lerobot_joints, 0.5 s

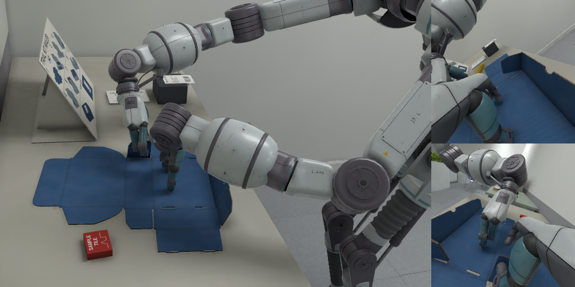R joints 86 15 -78 48 114 -69 -63, 796 38 53, -23 10 -97, 5 99 9, 29, tips 24 24 134, 25 92 135, 8 54 93. L joints 58 28 -38 80 75 -79 -61, 728 117 22, 1 -1 -100, -4 100 -1, 46, tips 20 -12 152, 21 -102 154, 8 -54 92. Torso joints 509. Base. Camera 819 1204 772, -16 -85 -50, -99 13 10
{"right_j1.pos": 86.1, "right_j2.pos": 15.3, "right_j3.pos": -78.2, "right_j4.pos": 48.4, "right_j5.pos": 114.4, "right_j6.pos": -68.6, "right_j7.pos": -63.1, "right_grip.pos": 24, "right_thumb_x.pos": 24.1, "right_thumb_y.pos": 24.1, "right_thumb_z.pos": 133.6, "right_index_x.pos": 24.5, "right_index_y.pos": 92.5, "right_index_z.pos": 135.1, "right_middle_x.pos": 8.3, "right_middle_y.pos": 54.2, "right_middle_z.pos": 92.9, "left_j1.pos": 58.2, "left_j2.pos": 28.0, "left_j3.pos": -38.4, "left_j4.pos": 79.9, "left_j5.pos": 75.5, "left_j6.pos": -79.1, "left_j7.pos": -61.0, "left_grip.pos": 39, "left_thumb_x.pos": 20.2, "left_thumb_y.pos": -12.0, "left_thumb_z.pos": 152.4, "left_index_x.pos": 20.6, "left_index_y.pos": -102.4, "left_index_z.pos": 153.9, "left_middle_x.pos": 8.5, "left_middle_y.pos": -54.2, "left_middle_z.pos": 91.9, "t1.pos": 509.1, "forward.pos": 0.0, "left.pos": 0.0, "turn_left.pos": 0.0}

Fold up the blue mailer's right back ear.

{"right_j1.pos": 85.0, "right_j2.pos": 7.1, "right_j3.pos": -77.1, "right_j4.pos": 37.1, "right_j5.pos": 113.7, "right_j6.pos": -69.7, "right_j7.pos": -66.4, "right_grip.pos": 24, "right_thumb_x.pos": 24.1, "right_thumb_y.pos": 24.6, "right_thumb_z.pos": 132.8, "right_index_x.pos": 24.5, "right_index_y.pos": 92.6, "right_index_z.pos": 135.1, "right_middle_x.pos": 8.3, "right_middle_y.pos": 54.2, "right_middle_z.pos": 93.0, "left_j1.pos": 57.8, "left_j2.pos": 27.5, "left_j3.pos": -39.1, "left_j4.pos": 78.0, "left_j5.pos": 74.7, "left_j6.pos": -78.4, "left_j7.pos": -62.3, "left_grip.pos": 40, "left_thumb_x.pos": 21.4, "left_thumb_y.pos": -12.6, "left_thumb_z.pos": 153.1, "left_index_x.pos": 21.6, "left_index_y.pos": -105.3, "left_index_z.pos": 154.7, "left_middle_x.pos": 8.5, "left_middle_y.pos": -54.3, "left_middle_z.pos": 91.1, "t1.pos": 507.2, "forward.pos": 0.0, "left.pos": 0.0, "turn_left.pos": 0.0}
